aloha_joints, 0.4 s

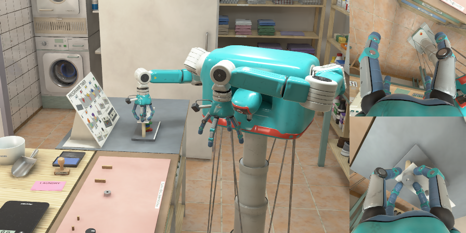R joints -59 26 57 122 -116 96 -63, -40 -598 118, 0 0 -100, -91 -42 0, 37, tips 0 -25 123, 25 0 123, 0 25 123, -26 0 123. L joints 93 29 -66 92 -83 97 -8, 418 24 329, 0 0 -100, 0 -100 0, 126, tips 0 73 123, 73 0 123, 0 -73 123, -73 0 123. Torso joints 585. Base. Camera 1643 571 902, -81 -47 -35, -51 86 0
[1.629, 0.504, -1.153, 1.598, -1.453, 1.701, -0.136, 1.00, 0.000, 0.073, 0.123, 0.073, 0.000, 0.123, 0.000, -0.073, 0.123, -0.073, 0.000, 0.123, -1.037, 0.457, 0.993, 2.128, -2.031, 1.672, -1.103, 0.30, 0.000, -0.025, 0.123, 0.025, 0.000, 0.123, 0.000, 0.025, 0.123, -0.026, 0.000, 0.123, 0.585, 0.000, 0.000, 0.000]

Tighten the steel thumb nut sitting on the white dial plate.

[1.631, 0.504, -1.152, 1.597, -1.451, 1.702, -0.136, 1.00, 0.000, 0.073, 0.123, 0.073, 0.000, 0.123, 0.000, -0.073, 0.123, -0.073, 0.000, 0.123, -1.042, 0.458, 0.993, 2.129, -2.027, 1.667, -1.863, 0.21, 0.000, -0.020, 0.123, 0.021, 0.000, 0.123, 0.000, 0.019, 0.123, -0.020, 0.000, 0.123, 0.584, 0.000, 0.000, 0.000]
